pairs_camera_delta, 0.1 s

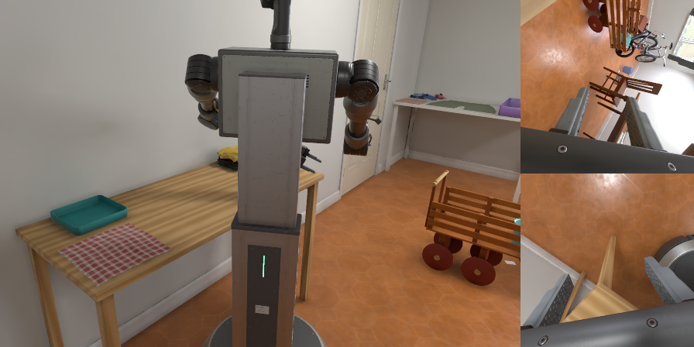R 468 -132 1842, -4 90 44, 21 44 -88, 89. L 250 -35 1717, 85 39 35, 48 -85 -23, 45. Base. Camera 692, 3 -93 -36

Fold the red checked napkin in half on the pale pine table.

R: position x=-1 y=+0 z=+0 | L: position x=-1 y=+0 z=+0 rotation rx=+0.0 ry=+0.0 rz=-0.1 | base forward=-15 left=+1 turn_left=-5.7
